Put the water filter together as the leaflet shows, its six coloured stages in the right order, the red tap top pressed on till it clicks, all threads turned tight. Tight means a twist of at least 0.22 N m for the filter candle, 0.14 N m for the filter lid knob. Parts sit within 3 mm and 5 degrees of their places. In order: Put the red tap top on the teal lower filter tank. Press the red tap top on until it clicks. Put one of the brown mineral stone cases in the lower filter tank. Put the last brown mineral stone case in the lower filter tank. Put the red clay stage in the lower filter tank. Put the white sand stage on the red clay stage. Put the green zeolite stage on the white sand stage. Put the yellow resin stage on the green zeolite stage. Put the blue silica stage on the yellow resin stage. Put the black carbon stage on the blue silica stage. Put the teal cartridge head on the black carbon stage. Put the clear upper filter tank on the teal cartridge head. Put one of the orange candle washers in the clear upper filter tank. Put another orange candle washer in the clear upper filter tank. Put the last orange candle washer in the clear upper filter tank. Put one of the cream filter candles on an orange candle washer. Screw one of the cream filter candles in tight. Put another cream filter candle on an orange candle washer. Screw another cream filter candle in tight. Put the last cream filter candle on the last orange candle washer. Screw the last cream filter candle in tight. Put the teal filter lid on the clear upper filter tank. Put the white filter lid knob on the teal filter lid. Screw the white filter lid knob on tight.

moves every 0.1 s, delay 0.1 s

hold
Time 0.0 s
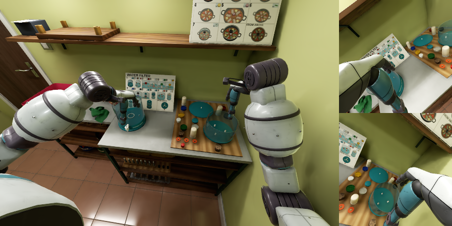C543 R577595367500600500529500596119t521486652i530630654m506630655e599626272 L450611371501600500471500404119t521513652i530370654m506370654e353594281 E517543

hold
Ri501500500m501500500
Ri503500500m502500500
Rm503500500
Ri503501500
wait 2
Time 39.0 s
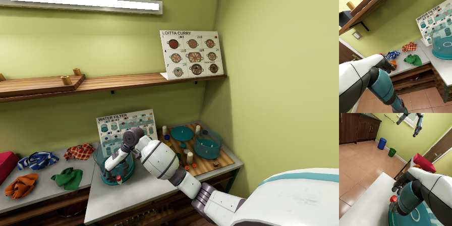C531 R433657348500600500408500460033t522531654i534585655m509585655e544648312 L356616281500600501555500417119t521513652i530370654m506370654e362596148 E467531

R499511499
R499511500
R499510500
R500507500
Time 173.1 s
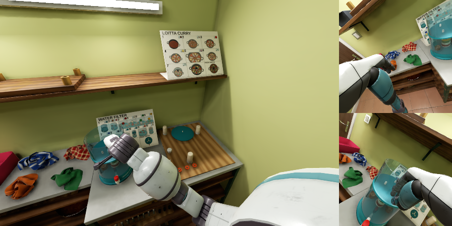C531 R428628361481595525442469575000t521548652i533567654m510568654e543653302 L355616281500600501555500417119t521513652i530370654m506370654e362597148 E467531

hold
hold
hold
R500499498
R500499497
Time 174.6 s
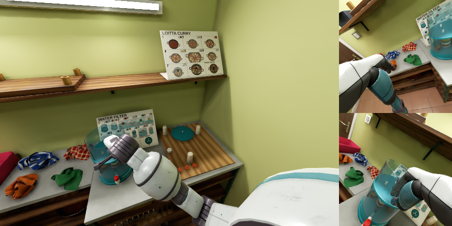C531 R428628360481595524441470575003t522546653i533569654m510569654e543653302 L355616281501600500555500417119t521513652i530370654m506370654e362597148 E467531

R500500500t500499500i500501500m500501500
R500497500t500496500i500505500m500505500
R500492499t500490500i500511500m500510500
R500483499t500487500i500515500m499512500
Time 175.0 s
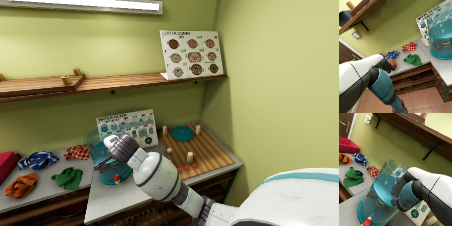C531 R428626360480595524441469575012t522542653i533574654m510574654e542653302 L356616281501600500555500417119t521513652i530370654m506370654e362597148 E467531

R501475500t500488500i500513500m499512500
R502465501t500490500i500510500m499511500
R504458500500501499500m500507500e485483529
R510462501500502499500e492482531
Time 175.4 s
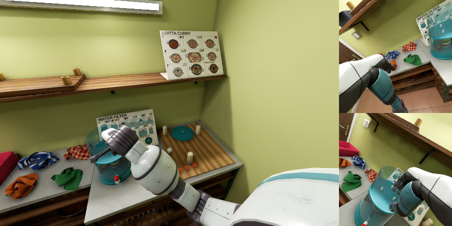C530 R429612360481595525442469575040t521528653i533589654m509588654e536648310 L356616281500600501555500417119t521513652i530370654m506370654e362597148 E467531

R518474503499503499500e499488520
R529487503498504498500t500499501
R539497504498505497500
R548512505497508496500
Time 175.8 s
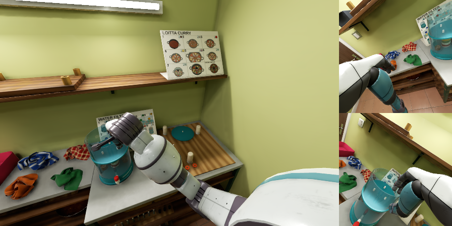C531 R442605361484596524446472579042t521526653i533589654m509589654e540645315 L356616281501600501555500417119t521513652i530370654m506370654e362596148 E467531

R554522506497510495500
R557530508496511495500
R557535509496511495500
R555538508496511495500
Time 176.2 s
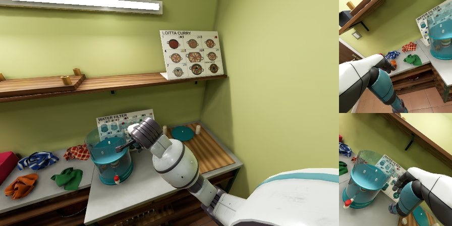C531 R466617364494598520457479588042t521526654i533589654m509589654e559650307 L356616281501600501555500417119t521513652i530370654m506370654e362596148 E467531

R554539507496512494500
R553539506496511495500e545504475
R552540506496511495500e545502473
R550542506495510496500e542501470
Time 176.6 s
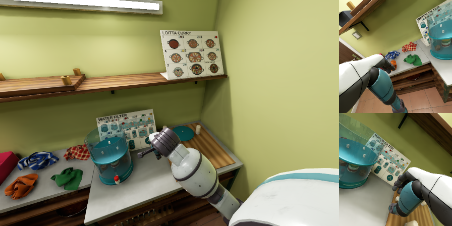C531 R490634367503599514471488595042t521526654i533589654m509589654e579652295 L356616280501600501555500417119t521513652i530370654m506370654e362596148 E467531

R549543507496509497500
R547547506497508497500
R543548505497507497500
R534547504498505498500
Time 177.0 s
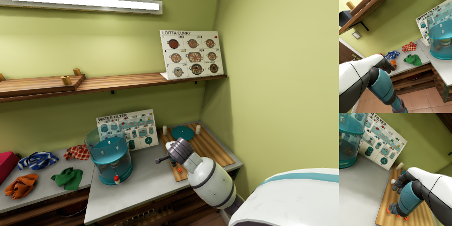C531 R510654369508599507482494598042t521526654i533589654m509589654e596652281 L356616281501600501555500417119t521513652i530370654m506370654e362596148 E467531

R525545503499503498500
R514536502
R506525501e508498488
R502513500e505499495
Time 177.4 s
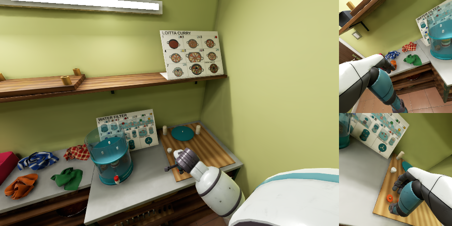C531 R518670370510599506485496599042t521526654i533589654m509589654e602652272 L356616281501600501555500417119t521513652i530370654m506370654e362596148 E467531

Re502500498
hold
hold
hold
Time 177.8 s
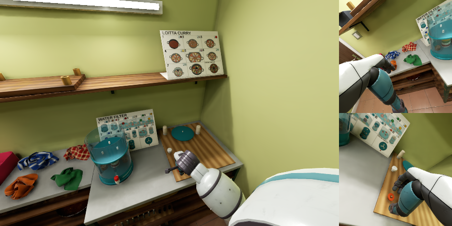C531 R518671370510599506485495599042t521526654i533589654m509589654e603651271 L356616281500600501555500417119t521513652i530370654m506370654e362596148 E467531

R500501500
hold
hold
R499509507
R499518513
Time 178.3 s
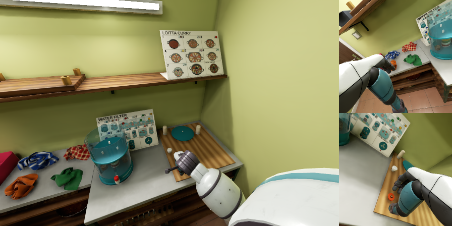C530 R518673372510599506485496599042t521526654i533589654m509589654e602652271 L356616281500600501555500417119t521513652i530370654m506370654e362596148 E467531

R499521510
R499519505
R500512501
hold
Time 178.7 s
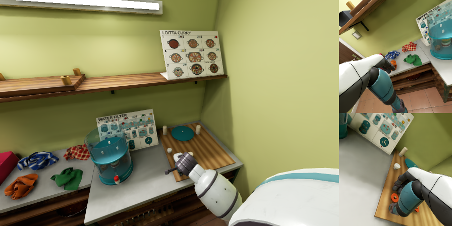C531 R518680374510599506485496599042t521526654i533589654m509589654e601652271 L356616281500600501555500417119t521513652i530370654m506370654e362596148 E467531

hold
hold
hold
Rt500504500i500498501m500496500
Rt500506500i500497501m500495500
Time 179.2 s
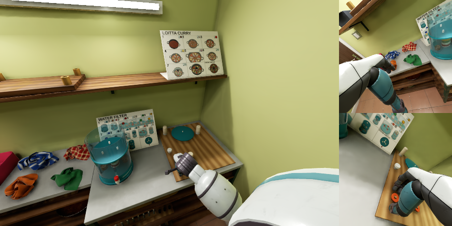C531 R518680374510599506485496599041t521527654i533589654m509588654e601652271 L356616281501600501555500417119t521513652i530370654m506370654e362596148 E467531

Ri500496500m500495500
Rt500506500i500494500m500495500
Rt500506500i500494500m500495500
Rt500506500i500495500m500495500
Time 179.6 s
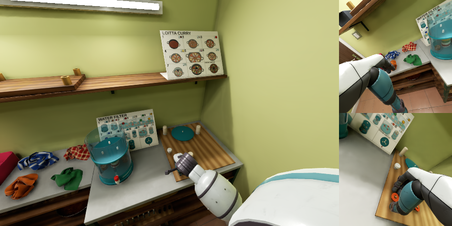C530 R518680374510599506485496599029t521533654i533583655m509582655e601652271 L356616281501600501555500417119t521513652i530370654m506370654e362596148 E467531

Rt501506500i500494500m500495500
Rt501507499i500494500m500495500
Rt501502499i500494500m500500499
Rt501505499i500498499m500498499
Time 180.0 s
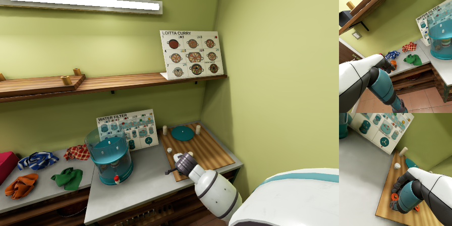C530 R518680374510599506485496599022t521535654i534577655m509579655e601652271 L356616281501600501555500417119t521513652i530370654m506370654e362596148 E467531

Rt501510497i499497498m500496498
Rt501515496i499496498m499494498
R500497500t501516496i499495498m499494498
R500491500t501514497
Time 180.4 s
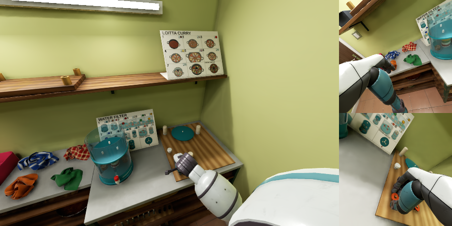C531 R518680374510599506485496599020t521537653i534577654m509578654e601652271 L356616281501600501555500417119t521513652i530370654m506370654e362596148 E467531

R499483500i499494499m500493498
R499476500e500497511
R500465501e500496517
R501454501e497496521
